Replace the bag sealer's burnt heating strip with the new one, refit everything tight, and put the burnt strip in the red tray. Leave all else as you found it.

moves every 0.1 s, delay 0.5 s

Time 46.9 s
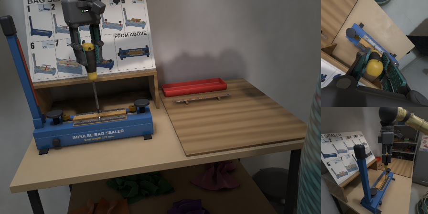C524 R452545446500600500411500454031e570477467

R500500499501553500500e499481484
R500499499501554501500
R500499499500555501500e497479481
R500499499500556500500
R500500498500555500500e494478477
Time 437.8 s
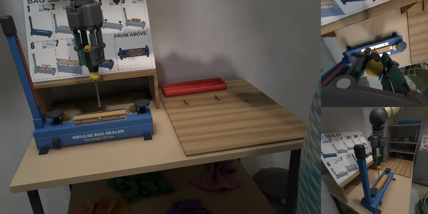C524 R450549460500600500592501460031e561449439

R555495515e551491511
R557497516499498499500e552493510
R556497516499498499500e552495509
R556497516500498499500e552497508
R557497516500498499500e553499506
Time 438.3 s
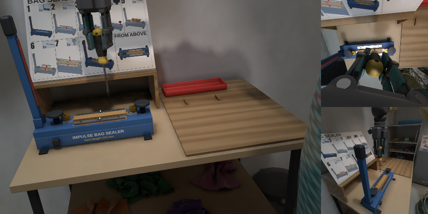C524 R459539463499600501598501479031e574445443

R557497517500498499500e554502505
R555498519501498499500e553505505
R553501522502497499500
R549506527503496500500
R545511532505495500500e541512505
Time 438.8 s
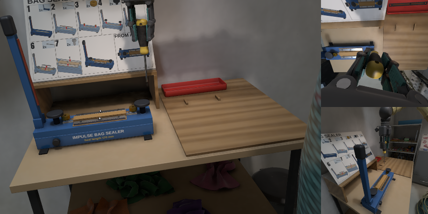C524 R490537472499600500599501483031e603441449

R543514536507495499500e537514506
R541515539508495500500e535515505
R541515539508494500500e535516504
R542515538508494499500e534517503
R541516539508494500500e534518502
